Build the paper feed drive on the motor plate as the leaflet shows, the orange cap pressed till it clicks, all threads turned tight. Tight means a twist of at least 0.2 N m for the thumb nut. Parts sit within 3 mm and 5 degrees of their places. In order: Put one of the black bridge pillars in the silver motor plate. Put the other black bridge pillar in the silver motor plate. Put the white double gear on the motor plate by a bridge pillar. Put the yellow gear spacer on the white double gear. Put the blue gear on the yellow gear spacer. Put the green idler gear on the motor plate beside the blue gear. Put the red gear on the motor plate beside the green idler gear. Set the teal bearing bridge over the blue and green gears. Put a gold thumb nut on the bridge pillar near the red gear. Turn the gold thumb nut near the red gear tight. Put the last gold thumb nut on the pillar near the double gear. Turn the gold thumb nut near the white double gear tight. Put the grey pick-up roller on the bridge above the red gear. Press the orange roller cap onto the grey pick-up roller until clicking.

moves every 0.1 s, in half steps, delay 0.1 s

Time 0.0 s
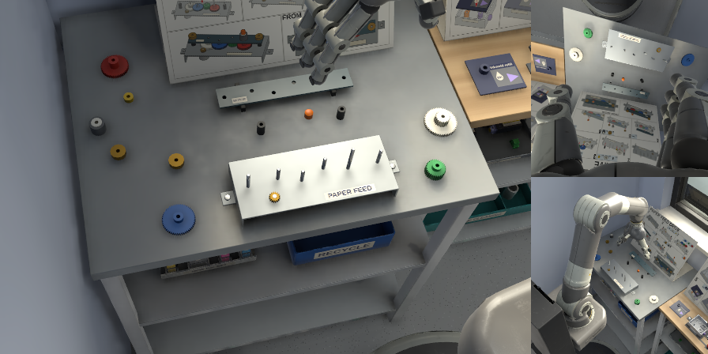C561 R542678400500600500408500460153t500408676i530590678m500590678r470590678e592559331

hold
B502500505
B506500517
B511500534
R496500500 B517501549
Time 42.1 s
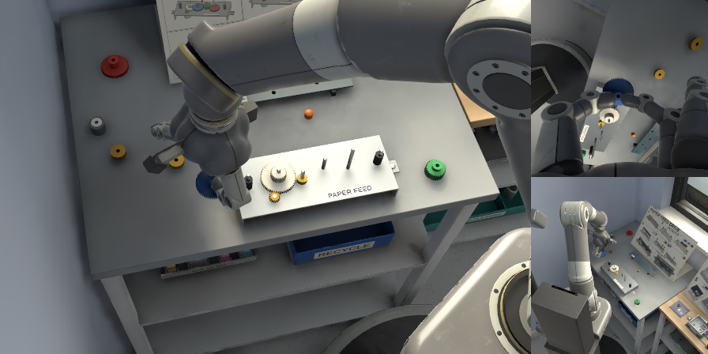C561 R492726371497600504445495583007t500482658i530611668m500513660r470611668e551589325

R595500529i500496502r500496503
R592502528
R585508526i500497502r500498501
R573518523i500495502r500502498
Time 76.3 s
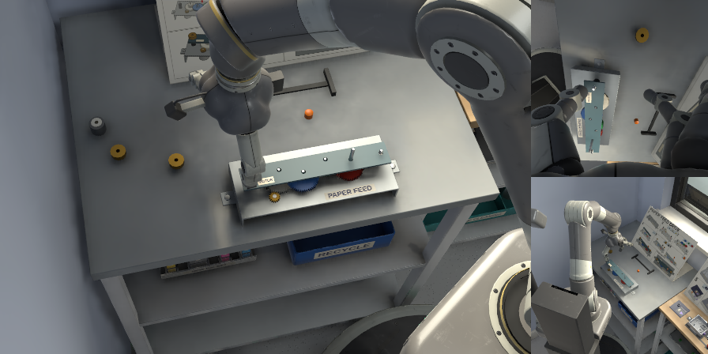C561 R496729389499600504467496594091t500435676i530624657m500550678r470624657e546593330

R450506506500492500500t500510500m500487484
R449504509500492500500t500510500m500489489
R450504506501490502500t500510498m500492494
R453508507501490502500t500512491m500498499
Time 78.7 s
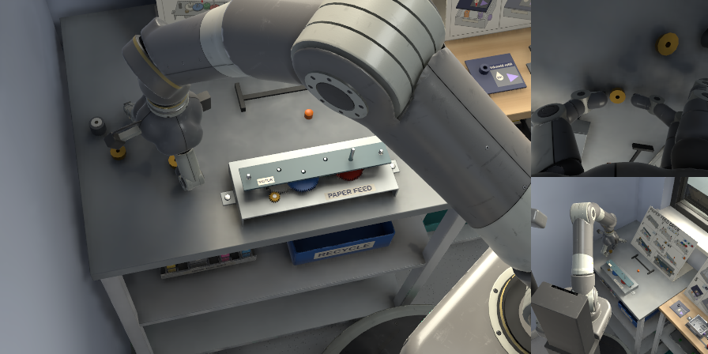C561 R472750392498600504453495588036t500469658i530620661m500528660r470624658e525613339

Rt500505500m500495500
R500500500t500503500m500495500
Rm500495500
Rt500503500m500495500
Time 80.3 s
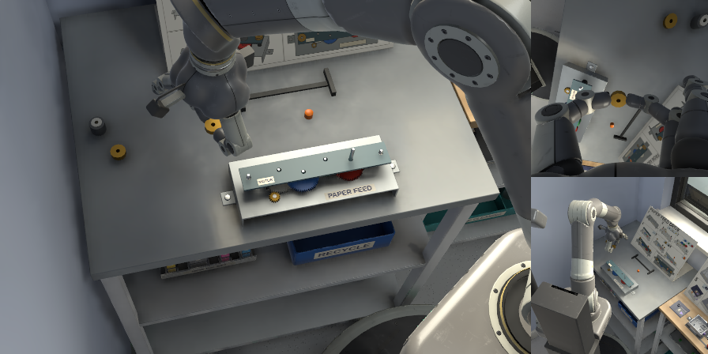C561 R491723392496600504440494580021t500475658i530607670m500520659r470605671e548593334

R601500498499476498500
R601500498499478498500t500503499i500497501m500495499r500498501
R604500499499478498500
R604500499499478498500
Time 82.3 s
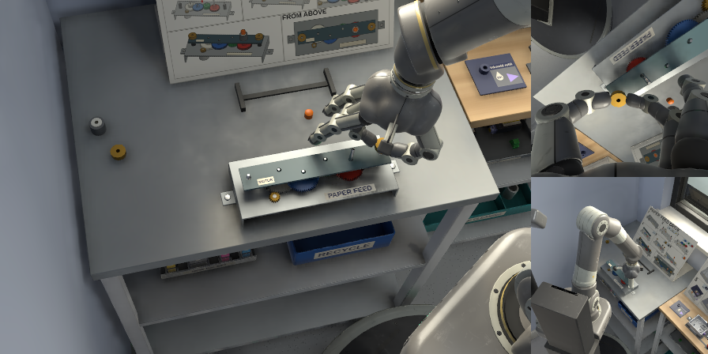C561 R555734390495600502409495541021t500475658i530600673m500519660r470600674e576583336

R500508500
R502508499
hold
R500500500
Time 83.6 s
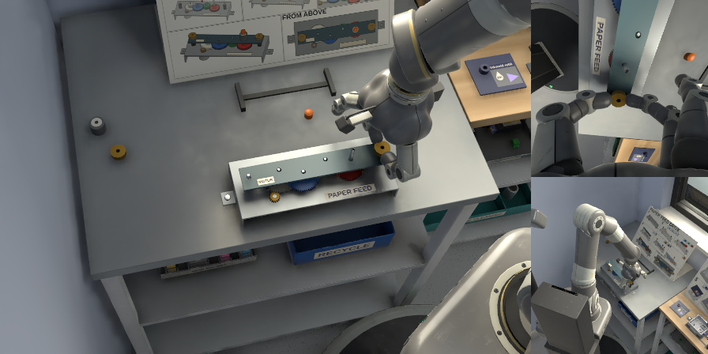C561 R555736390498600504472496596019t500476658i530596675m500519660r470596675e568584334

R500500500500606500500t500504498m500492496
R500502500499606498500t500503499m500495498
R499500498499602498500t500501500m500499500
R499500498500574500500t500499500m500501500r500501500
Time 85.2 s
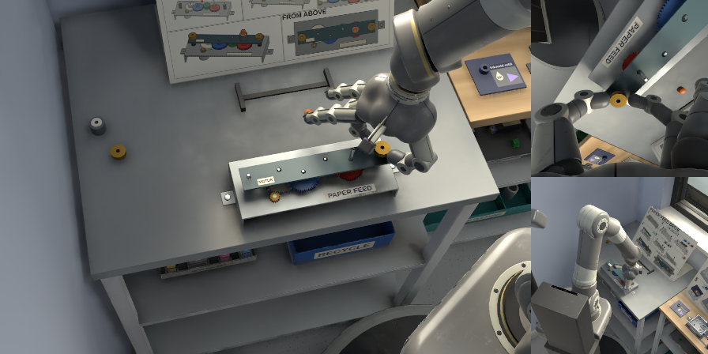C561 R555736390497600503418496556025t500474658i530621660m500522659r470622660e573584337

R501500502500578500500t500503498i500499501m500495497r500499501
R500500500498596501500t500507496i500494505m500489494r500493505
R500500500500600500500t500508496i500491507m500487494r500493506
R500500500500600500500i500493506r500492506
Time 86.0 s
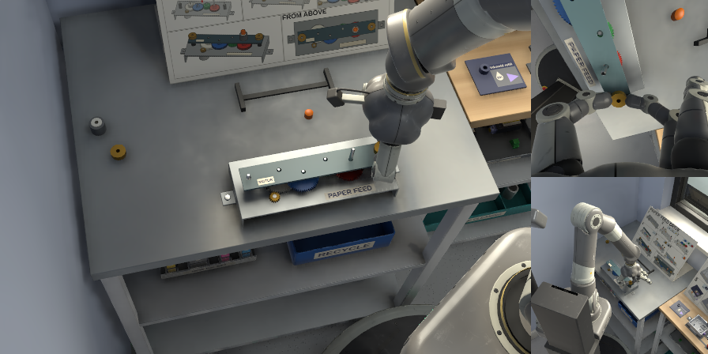C561 R555736390501600504524496597019t500477657i530610669m500519659r470612667e564585333

R500500500502590499500t500500499i500502499m500499500r500505496
R500500500502528499500t500498500m500501500r500506496
R498500501500454500500t500497499i500500501m500502499
R500500500498410501500i500500501m500502499
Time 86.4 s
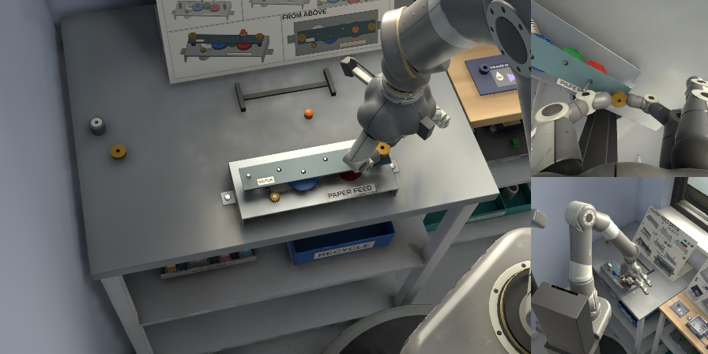C561 R555736390503600503572495569021t500476657i530611668m500520660r470613666e557587329

R500500500499394498500t500498500
R499500498500394500500i500501499
R500500500500396500500
R501500502500398500500i500507495m500501500r500504497
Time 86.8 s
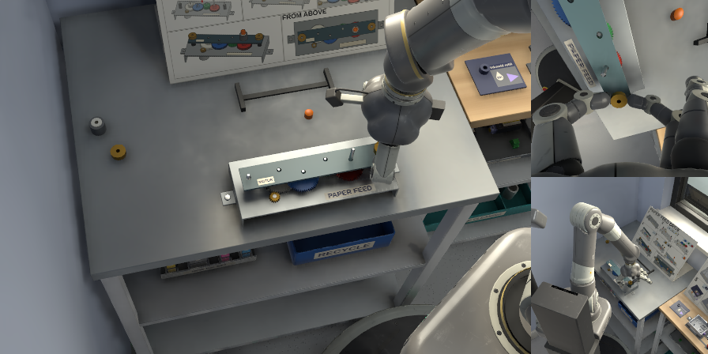C561 R555736390500600504506496600026t500473657i530610668m500522659r470615665e565585333

R500498500500400500500i500510492m500502501r500507495
R500498500500402500500t500501500i500512490m500501501r500509492
R500500500500406500500t500504500i500507494m500497500r500505496
R500500500500426500500t500506498i500496503m500492497r500496503
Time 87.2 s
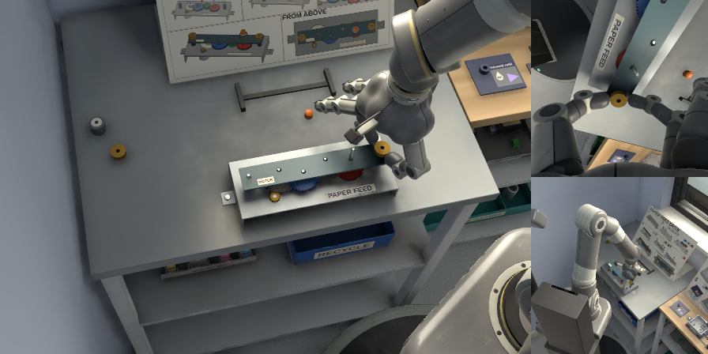C561 R555736390498600504434496575027t500473657i530619661m500523659r470621660e572584336

R500500500500494500500t500504501i500503498m500497501r500502498
R500500500498562501500t500502500i500502499m500498500r500501499
R500500500498592501500t500505498i500497502m500493497r500497502
R498500501500600500500t500508496i500493506m500487493r500492506
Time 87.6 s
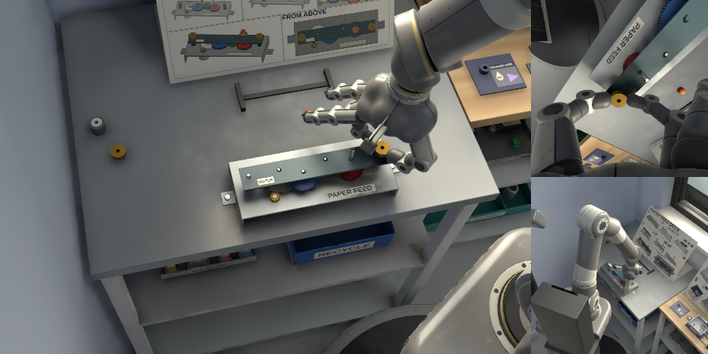C561 R555736390497600503428496569021t500476658i530623658m500521660r470623659e572584337

R500500500502602499500i500492506e467504484
R500500500500602500500t500509496i500492506m500487494r500492506
R500498500500602500500i500492506r500492505
R500498500500606500500i500492505m500488495r500492505
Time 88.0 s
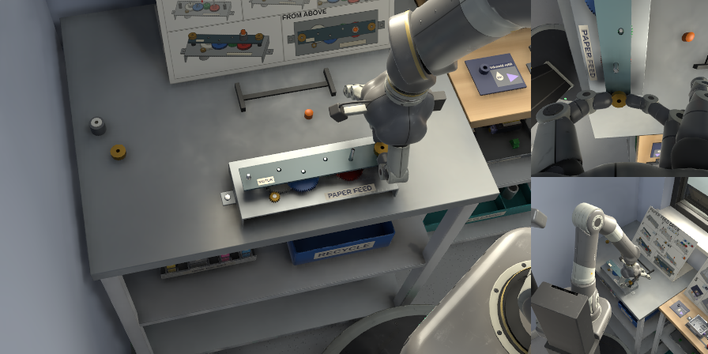C561 R555736390500600504497496600019t500477657i530614666m500519659r470614665e566585334

R500500500500606500500t500505498i500497502m500493497r500498501
R500500500500598500500t500500499i500503497m500499500r500505497
R500500500500556500500t500499500i500506496m500501500
R500500500500482500500t500498500m500502500
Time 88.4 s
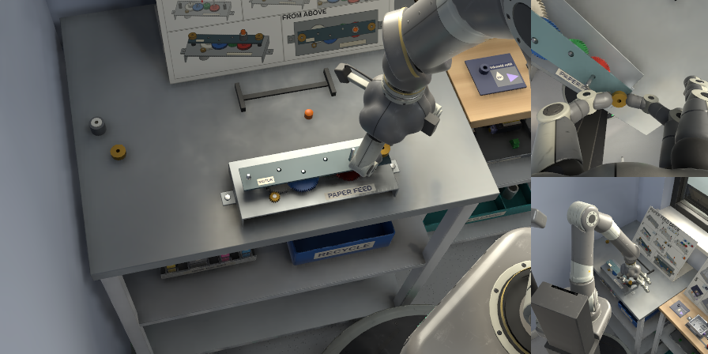C561 R555736390503600503569496573020t500477658i530609669m500520659r470610668e558587331

R500500500499424498500t500497500m500502499
R500500500500398500500
R500500500500392500500
R500500500500396500500
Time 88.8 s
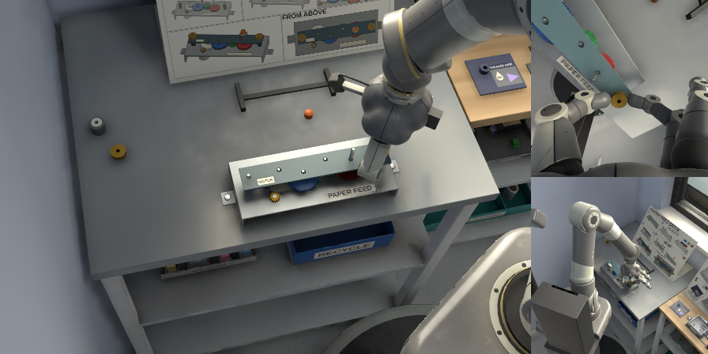C561 R555736390502600504533496594025t500474658i530614666m500522659r470614665e563585333

R500500500500398500500i500503498m500501500r500503498
R500498500500400500500i500507495m500502501r500507495
R500498500500400500500t500502500i500510491m500500501r500510492
R500500500500404500500t500503500i500507494m500499500
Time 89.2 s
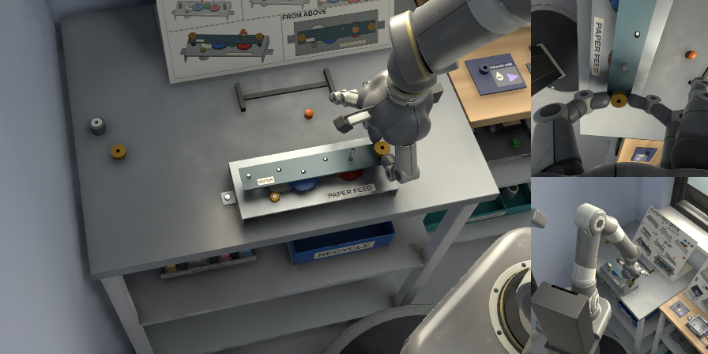C561 R555736390499600504456496590027t500473657i530617664m500523659r470617664e570584336

R500500500500410500500t500501500i500505495m500500501r500505496e515500509
R500500500498466501500t500501500m500499500
R498500501498540501500t500503499i500501499m500494498r500497503
R499500503500584500500t500507497i500498502m500489495r500494505
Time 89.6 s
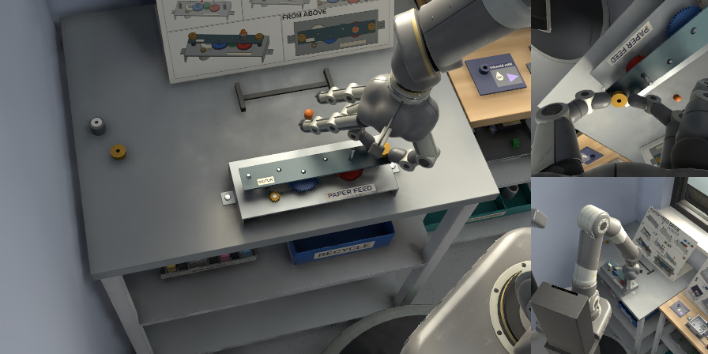C561 R555736390497600502415496553025t500475658i530621660m500523660r470625657e573584337

R500500500500598500500t500509496i500495504m500486493r500491508
R500500500500602500500i500493505r500492507
R500500500500602500500t500510496i500492506m500488494r500492506
R500498500502602499500i500492505r500492506
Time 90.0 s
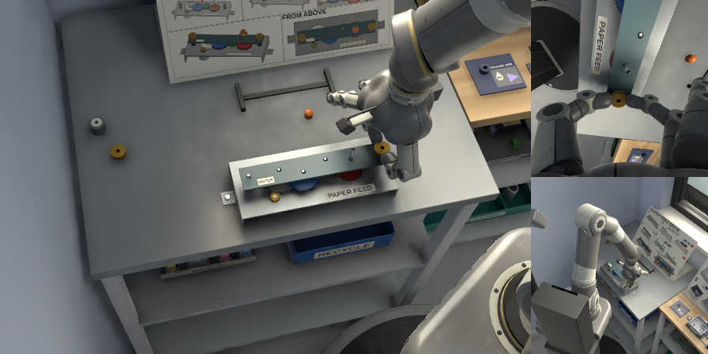C561 R555736390499600504470496595019t500477657i530615665m500519658r470617664e569584335

R500498500502606499500i500492505m500488495
R500500500500606500500t500506497i500496502m500491496e456512480
R498500501500600500500t500502499i500503498m500496499r500502499
R498500501500586500500t500499500i500506497m500500499r500502498
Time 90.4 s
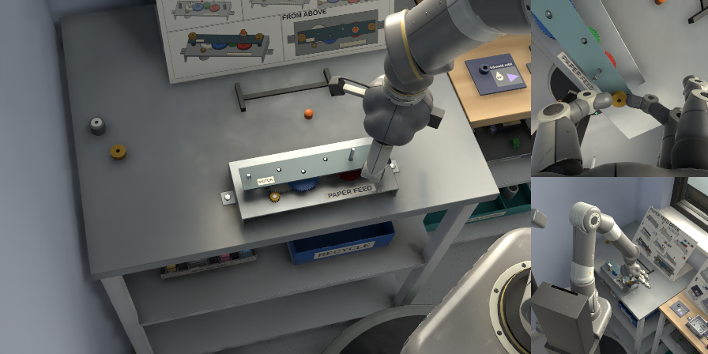C561 R555736390502600504548496588019t500478657i530606671m500519659r470609670e561586332

R500500500500552500500
Rm500499499
hold
Rr500506496
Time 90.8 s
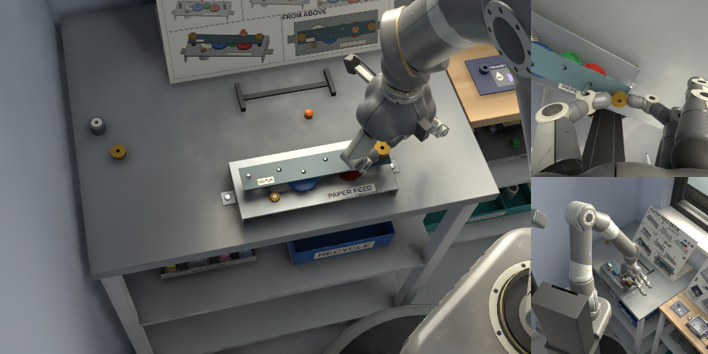C561 R555736390503600503579496561022t500476658i530612667m500521659r470605672e556588329

R500500500500494500500t500497499m500501499
R500500500500462500500
R500500500500426500500m500501499
R500500500500404500500t500499500m500501500
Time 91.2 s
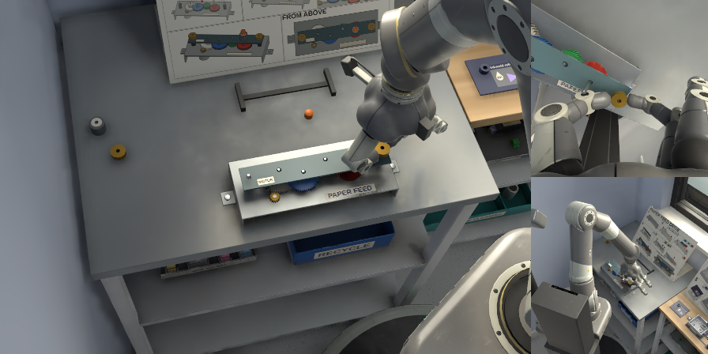C561 R555736390503600503571496570024t500474657i530612667m500522658r470608670e558587330

R500500500500394500500
R500500500500394500500
R500498500500398500500i500503498r500505496
R500498500500400500500t500500501i500507494m500501501r500510492
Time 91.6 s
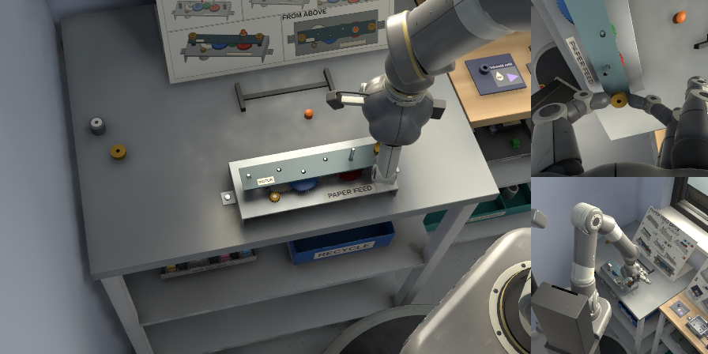C561 R555736390500600504501496600026t500473657i530612667m500522658r470609670e566585334

R500500500500400500500i500508494
R500500500500402500500t500501500i500509492m500501501r500515488
R500500500500406500500t500504499i500508493m500496499r500511491
R500500500500438500500t500505500i500507494m500496501r500510492
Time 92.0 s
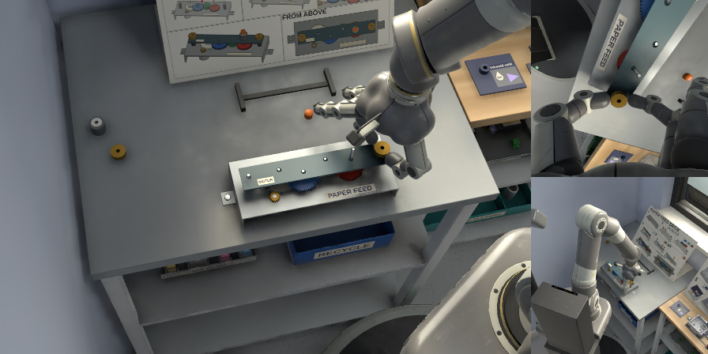C561 R555736390497600503431496573027t500473657i530617663m500523659r470615665e572584336

R501500502500510500500
R501500502500570500500t500502499i500504497m500498499r500501499
R498500501500594500500t500505497i500498502m500492495r500496503
R498500501500600500500t500508496i500493506m500487493r500493506
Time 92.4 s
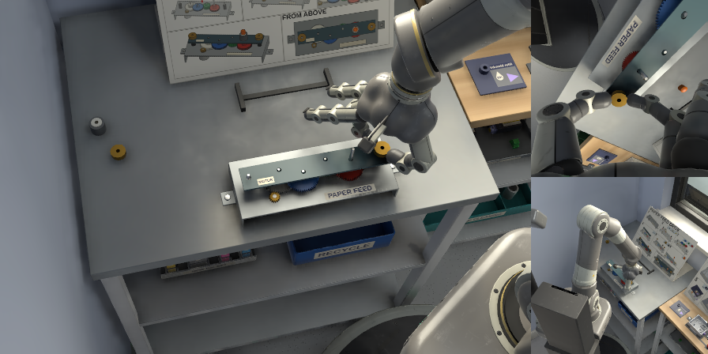C561 R555736390497600503430496571021t500476658i530623658m500521660r470623659e573584337

R500500500500602500500i500493506m500488494r500492507e467504484
R500498500500602500500t500510496i500492506m500487494r500493505
R498498501500604500500i500491506r500494504
R500498500500608500500t500509497m500488495r500495503
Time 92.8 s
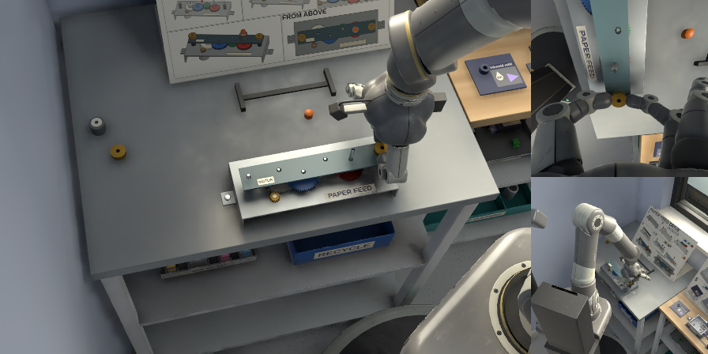C561 R555736390500600504500496600019t500477657i530616665m500519658r470613667e566585334

R498500501500604500500t500504498i500501500m500494497r500499500
R498500501500596500500t500500499i500504498m500499500r500503498
R498500501500542500500t500498500i500504497m500500499
R498500501500468500500t500497499i500503498m500502499
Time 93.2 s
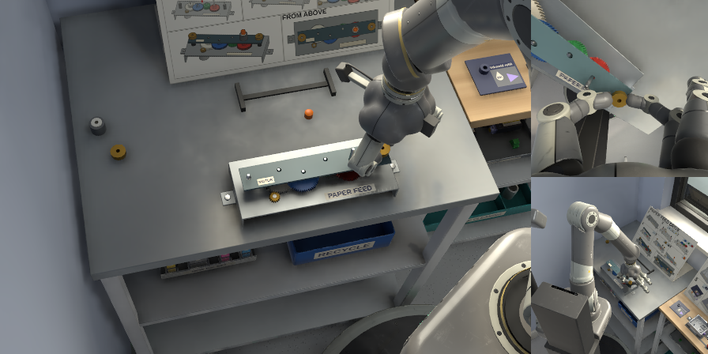C561 R555736390503600503571496570020t500477657i530613667m500520659r470610669e558587331

R500500500500416500500t500497500
R500500500500394500500
R500500500500392500500
R500500500502396499500
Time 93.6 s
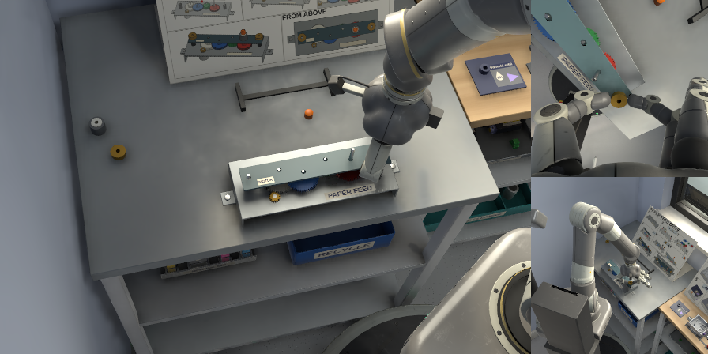C561 R555736390501600504529496596025t500474657i530615665m500522659r470613667e564586333

R502500499500398500500i500502498m500501500r500502498
R500498500500400500500i500505496m500502501r500507495
R500500500500402500500t500502501i500509492m500500502r500512490
R500500500500406500500t500504500i500508493m500497500r500508493
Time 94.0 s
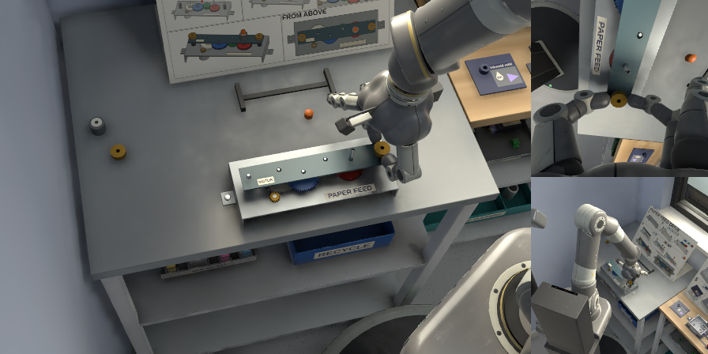C561 R555736390498600504453496588026t500473657i530615665m500523659r470615665e571584336

R500500500500418500500t500507498i500502499m500492497r500499500
R500498500500480500500t500509496i500496503m500488494r500495504
R501498502500550500500t500509496i500493506m500488494r500495504
R499500503500588500500i500492506r500496503e475502487
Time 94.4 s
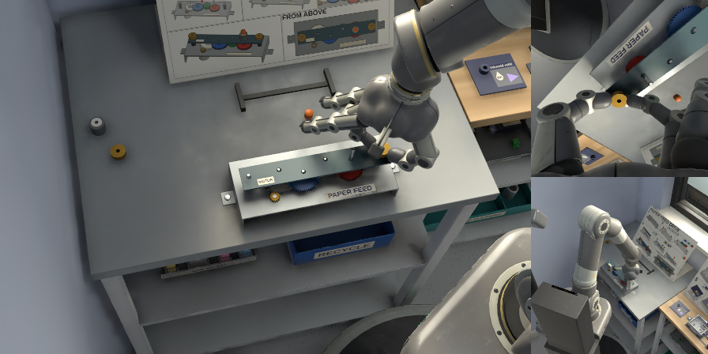C561 R555736390497600503417496555020t500477657i530619662m500520659r470615665e574584337

R500498500500600500500t500509496i500492506m500487494r500497502
R500498500500602500500i500492505r500497502
R501500502500600500500t500510496i500494504
R501500502500602500500t500508496i500496503m500489495
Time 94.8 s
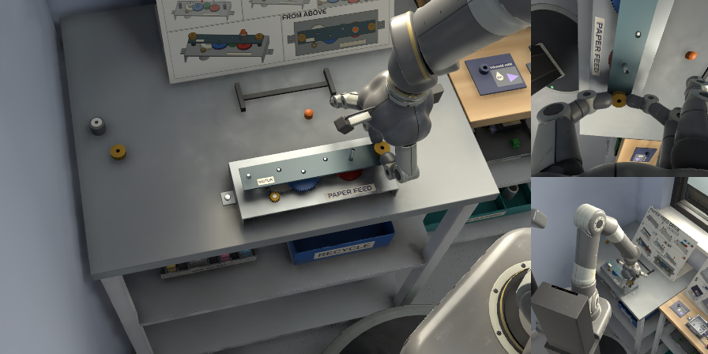C561 R555736390499600504474496596019t500478657i530609669m500519659r470608671e569585335

R500498500500606500500t500508497i500495503m500490496
R500498500500606500500t500505498i500497501m500493498r500501499
R500500500500600500500t500501499i500501499m500498499r500501500e456512484
R500500500500570500500t500499500m500500499
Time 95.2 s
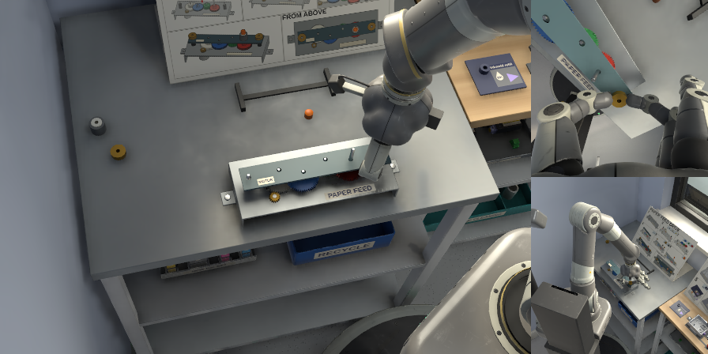C561 R555736390502600503551496586019t500477658i530603673m500520659r470606672e562586332

R500500500500498500500t500498499m500501499r500502499
R500500500500432500500t500497499m500502499
R500500500500400500500t500497500r500499501
R500500500500392500500r500499500
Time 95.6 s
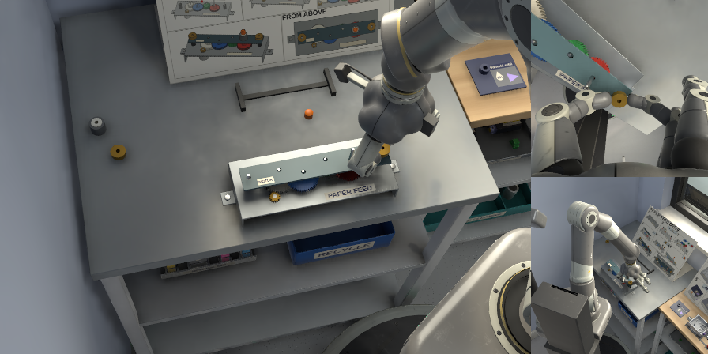C561 R555736390502600503556496583024t500475657i530606671m500522659r470607671e560586331

R500500500500396500500
R500500500500398500500i500508495m500501500r500508494
R500500500500398500500i500513491m500501501r500516489
R500498500500400500500m500502501r500515490
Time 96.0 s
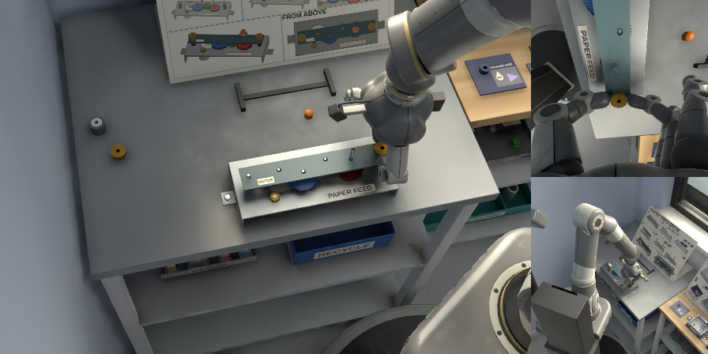C561 R555736390499600504478496598026t500473658i530608670m500523659r470602674e568585335

R500500500500404500500t500502500i500511490m500500501r500517486
R500500500500408500500t500505498i500505495m500495498r500509493
Rt500507497i500499501m500490496r500500499
R500498500498524501500t500500501i500506495m500499500r500504497
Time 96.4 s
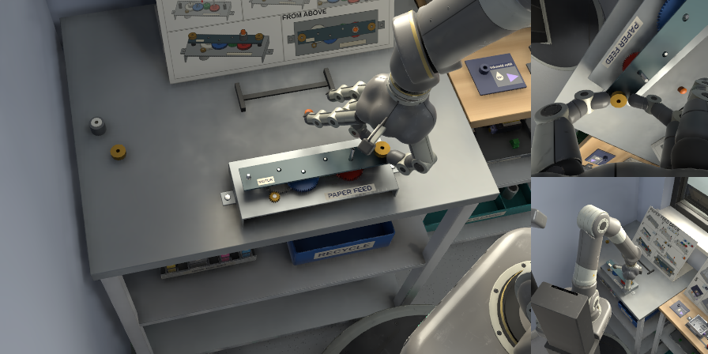C561 R555736390497600503418496557025t500475657i530619662m500523659r470621660e574584337

R498500501498578501500t500503499i500506495m500497499r500501499
R501500502500598500500t500506498i500501499m500492497r500495504
R500500500500602500500t500509496i500493505m500488494
R500500500500602500500i500491507r500493505e466504482
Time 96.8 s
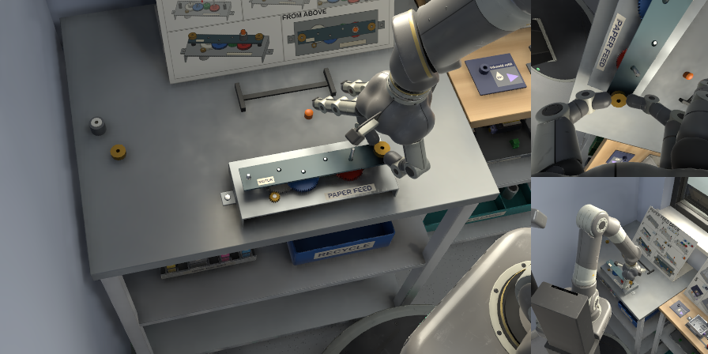C561 R555736390498600503448496585020t500476657i530622660m500520658r470619662e571584336

R500500500500600500500t500510496i500492506m500487495r500497502
R500498500502602499500t500509496i500492505r500499501
R500498500500608500500t500508497i500494504m500489496
R500500500500604500500t500503499i500501500m500495498r500502499
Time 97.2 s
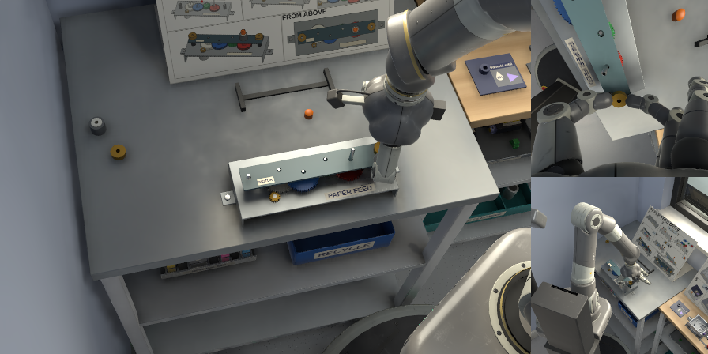C561 R555736390501600504524496597019t500477657i530611667m500519659r470607671e564585333

R500500500499590498500t500500499i500505497m500499499
R500500500499528498500t500499499m500501499
R498502501500454500500t500498499i500502498m500502499
R500500500500410500500t500498500
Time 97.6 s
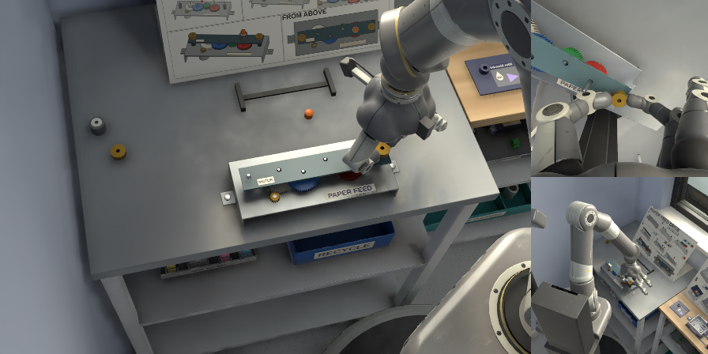C561 R555736390503600503572496569021t500476658i530613667m500521659r470609670e558587331

R500500500500394500500t500498500
R500500500500392500500
R500500500500396500500t500499500
R500498500500400500500
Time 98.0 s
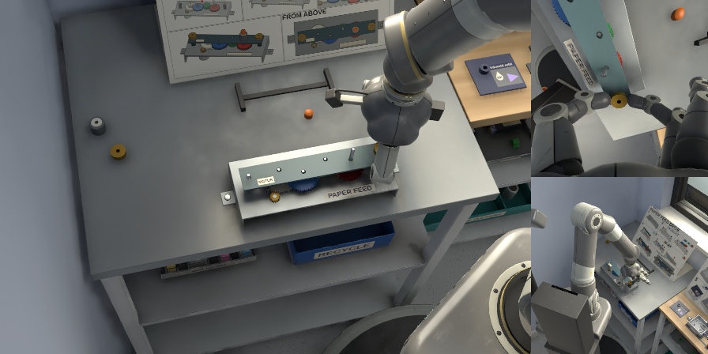C561 R555737390501600504505496600025t500474657i530614665m500522658r470609670e566585334

R500498500500400500500i500504497m500501500r500505496
R500500500498400501500t500501501i500511491m500502502r500516487
R500500500498406501500t500504499i500507494m500497500r500513490
R500500500500418500500t500507498i500498502m500492497r500502498
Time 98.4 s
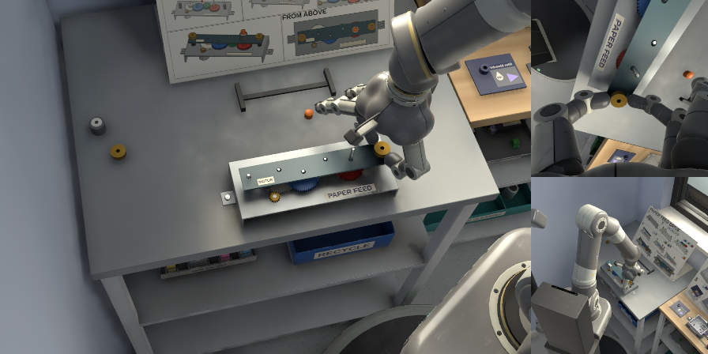C561 R555736390498600503434496575026t500474657i530618662m500523659r470614666e572584337

R500500500500452500500t500508497i500492506m500488495r500493505
Rm500492496
Rt500506498i500492506m500493498r500492506
Rt500504499i500492505m500496499r500492505
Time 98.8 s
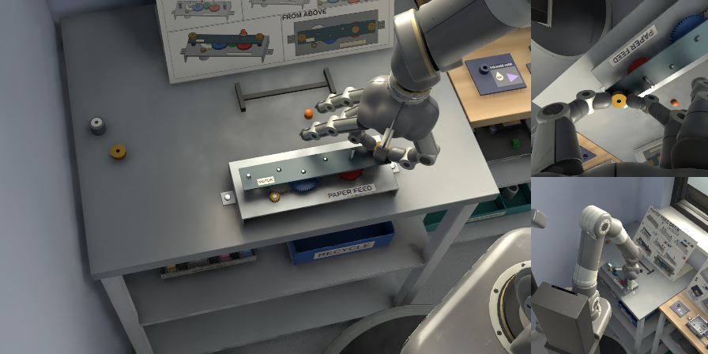C561 R555737390497600502410496544020t500477657i530615665m500520658r470615665e574584338

R501498502500508500500i500492505m500495498r500492505
R501500502500542500500t500507497i500492505m500490496r500492505
R499500503500576500500t500508496i500492505m500489495r500492505
R500500500500594500500t500509496i500492505m500488495r500492504
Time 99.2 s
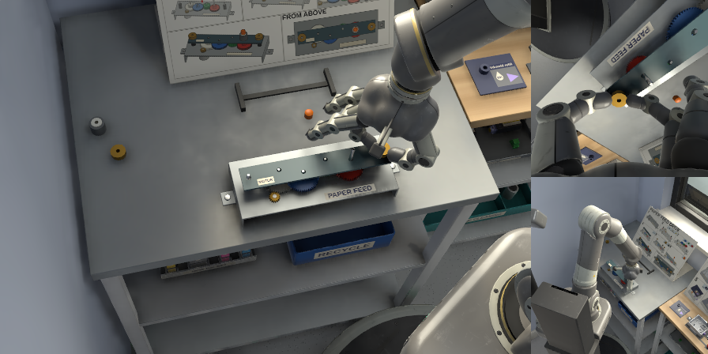C561 R555736390497600502417496556020t500477658i530606671m500520659r470606671e574584338

R500500500500600500500i500494503m500490496r500495502e471502484
R500500500500600500500t500508497r500497501
R498500501500600500500m500491496r500497501
R500500500500604500500t500507497i500497501
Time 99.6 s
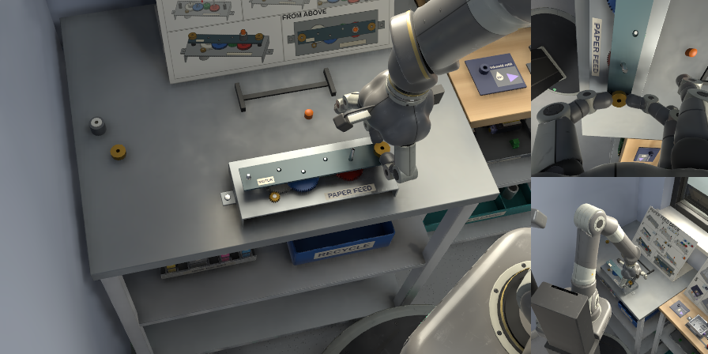C561 R555736390499600504477496597019t500477658i530598675m500519659r470598675e568585335

R500500500500608500500m500492496r500497501
R500500500500604500500t500504498i500499500m500495498r500499500
R500500500500596500500t500501500i500502499m500499500r500501500
R500500500499558498500t500498500m500501500r500502499
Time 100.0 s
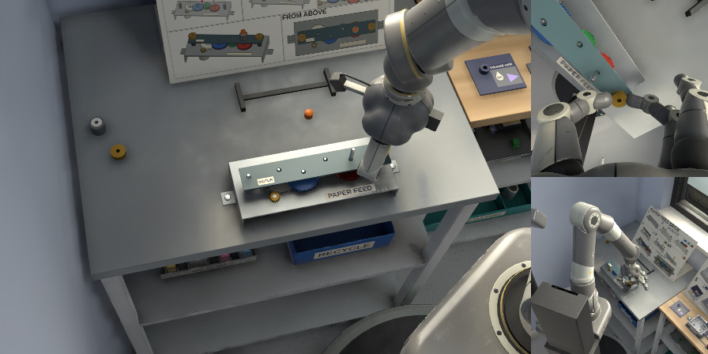C561 R555736390502600503554496584019t500477658i530595676m500520659r470595676e562586332

R498500501499484498500t500497500m500502500
R500502500500424500500t500497500m500502500
R501500502500398500500
R500500500500392500500t500498500
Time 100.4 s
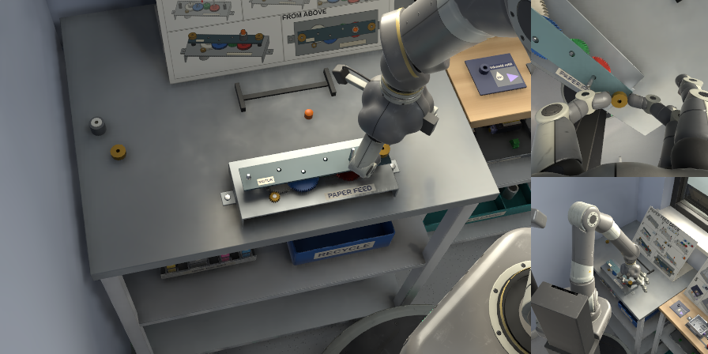C561 R555736390502600503552496585025t500475658i530597675m500522660r470596675e561586332

R500500500500396500500
R502500499500398500500i500505498m500501500r500505498
R500500500500398500500i500515492r500516491
R500500500500400500500t500503500i500526482m500499500r500527482
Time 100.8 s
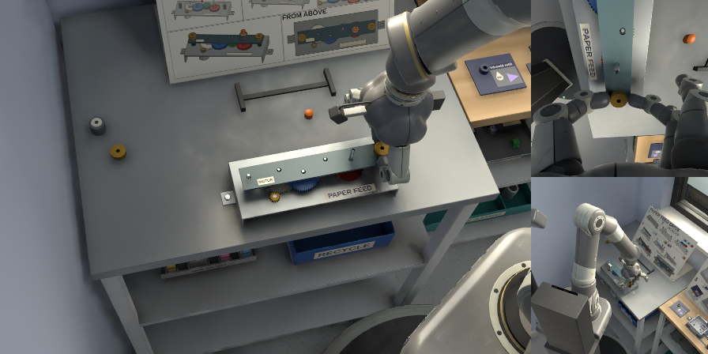C561 R555737390499600504474496597027t500473658i530598675m500523660r470598675e569584335

R500500500498404501500t500503499i500521485m500497499r500521485
R500498500498410501500t500501500i500513489m500499500r500513490
R500498500500466500500t500501500i500505496m500499500
R500500500500540500500t500504499i500498502m500494498r500499502e485500491
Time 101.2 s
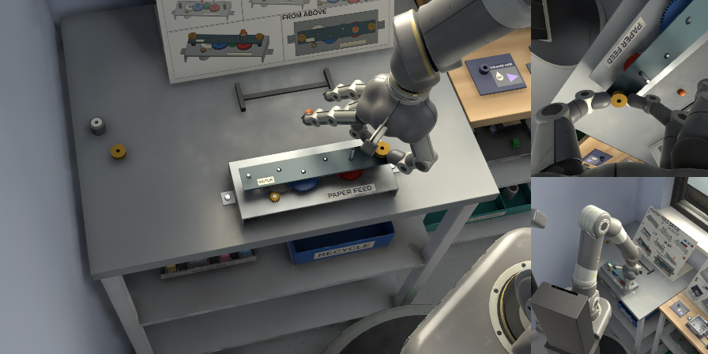C561 R555737390497600502416496554024t500475658i530623659m500522659r470622658e574584338

R498500501500584500500t500508497i500493506m500489495r500494505
R498500501500598500500t500509495m500486493r500493506
R500500500500602500500t500508496i500492506r500492506
R500500500500602500500t500510496i500492506m500487494r500492506
